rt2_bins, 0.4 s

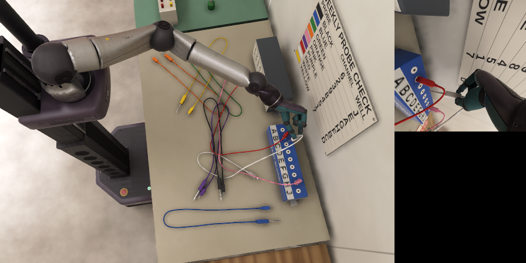R 764 -208 175, 8 -87 -48, 100 9 0, 2, tips 11 34 125, 16 57 127, 7 45 62, -10 43 56, -22 42 51. Base. Camera 422 -490 1168, 0 33 -94, 99 -14 -5

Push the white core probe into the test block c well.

0 127 125 125 128 128 149 254 128 128 128 128 128 128 128 128 128 128 128 128 128 128 128 128 128 128
